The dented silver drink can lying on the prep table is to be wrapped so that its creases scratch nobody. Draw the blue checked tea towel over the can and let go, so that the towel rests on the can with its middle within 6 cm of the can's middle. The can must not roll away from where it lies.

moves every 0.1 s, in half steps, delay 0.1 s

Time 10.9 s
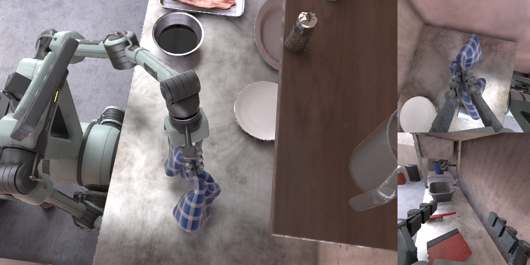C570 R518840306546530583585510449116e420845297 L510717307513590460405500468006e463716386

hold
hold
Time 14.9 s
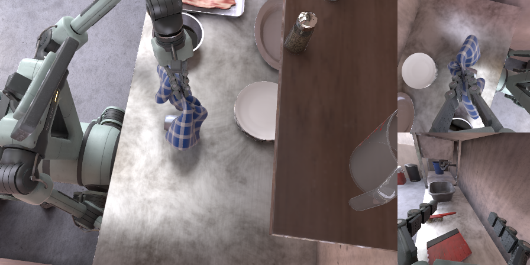C570 R518840306546530583585510449116e420845297 L501720359514593467408500461006e465712441

L501576502
L501574502
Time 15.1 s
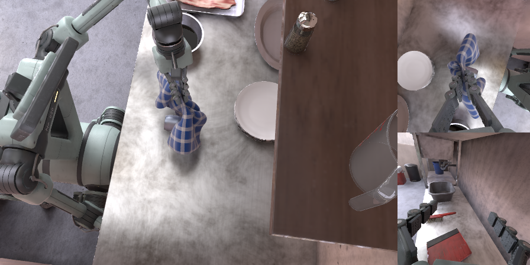C570 R518840306546530583585510449116e420845297 L501729359514593467408500461006e467717445

L500570500
L500564500
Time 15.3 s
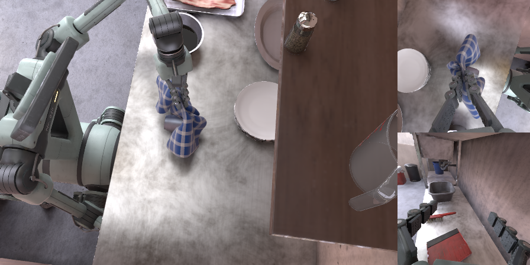C570 R518840306546530583585510449116e420845297 L501737359514593467408500461006e468721449

L500558500
L500554500
